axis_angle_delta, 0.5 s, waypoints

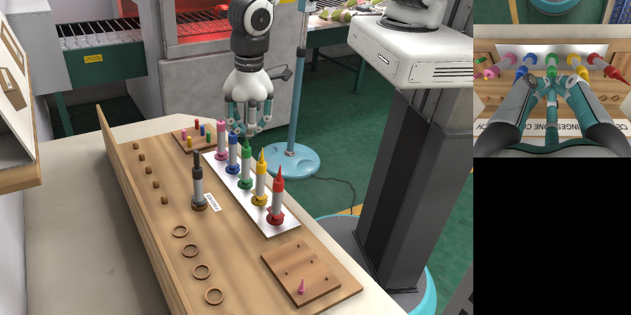R 473 180 183, 0 0 -100, 51 86 0, 7, tips 0 -12 146, 10 -3 145, 7 9 146, -7 9 145, -10 -4 145. Base. Camera 554 879 588, -7 -82 -56, -100 8 1

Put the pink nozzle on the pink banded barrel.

position: -1.9 8.0 4.7; rotation: 0.95 0.31 0.04 0.2; gripper: 2.3; thumb: 0.0 -0.8 0.0; index: 0.8 -0.3 0.1; middle: 0.4 0.7 0.1; ring: -0.4 0.8 0.1; little: -0.8 -0.3 0.1
base: 0.0 0.0 0.0
